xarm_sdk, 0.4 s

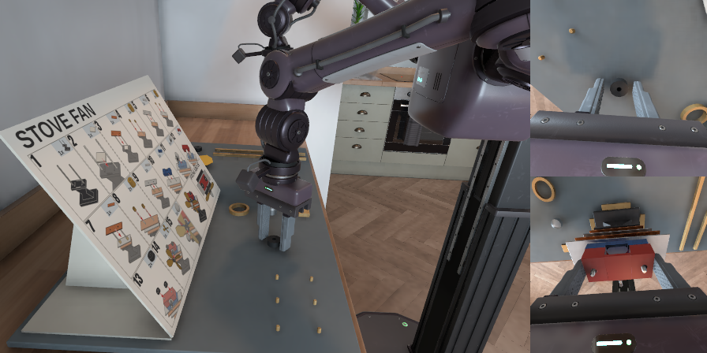R 462 -2 188, -14 0 -99, 0 -100 0, 91. L 474 270 31, 0 0 -100, 77 -64 0, 40. Base. Camera 499 789 381, 0 -91 -40, -100 -2 5
right.set_servo_cartesian([461.5, -2.3, 188.4, -180.0, 8.0, 0.2])
right.set_gripper_position(705)
left.set_servo_cartesian([474.2, 269.8, 30.9, 179.9, -0.1, 50.5])
left.set_gripper_position(312)
base.move(0.0, 0.0, 0.0)

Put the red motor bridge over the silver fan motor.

right.set_servo_cartesian([460.9, -1.9, 186.4, -179.9, 7.9, 0.3])
right.set_gripper_position(629)
left.set_servo_cartesian([473.5, 270.2, 26.9, 179.8, -0.1, 50.6])
base.move(-0.2, 0.1, 0.0)
